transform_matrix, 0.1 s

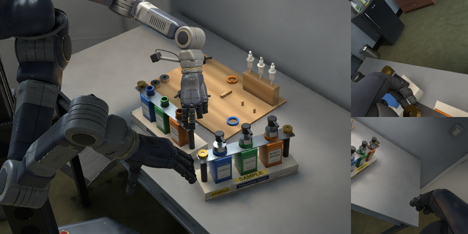R 271 -520 385, 0 0 -100, 98 20 0, 96, tips 15 -12 123, 21 106 124, 4 106 125, -13 107 122, -28 104 102. L 420 -62 143, 1 1 -100, 21 98 1, 33, tips 14 -22 124, 24 -71 125, 6 -71 126, -10 -40 66, -21 -39 59. Base. Camera 212 -1287 1160, 10 77 -63, 98 -19 -7
right matrix: -0.197 0.980 -0.002 0.271 0.980 0.197 0.004 -0.520 0.004 -0.001 -1.000 0.385; gripper: 0.096; thumb: 0.015 -0.012 0.123; index: 0.021 0.106 0.124; middle: 0.004 0.106 0.125; ring: -0.013 0.107 0.122; little: -0.028 0.104 0.102
left matrix: -0.979 0.206 0.009 0.420 0.206 0.979 0.007 -0.062 -0.007 0.008 -1.000 0.143; gripper: 0.033; thumb: 0.014 -0.022 0.124; index: 0.024 -0.071 0.125; middle: 0.006 -0.071 0.126; ring: -0.010 -0.040 0.066; little: -0.021 -0.039 0.059
base: 0.000 0.000 0.000

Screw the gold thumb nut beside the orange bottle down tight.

right matrix: -0.197 0.980 -0.002 0.271 0.980 0.197 0.004 -0.521 0.004 -0.001 -1.000 0.384
left matrix: -0.981 -0.193 0.005 0.420 -0.193 0.981 0.010 -0.063 -0.006 0.009 -1.000 0.143; thumb: 0.015 -0.023 0.124; middle: 0.006 -0.071 0.125; little: -0.021 -0.039 0.060
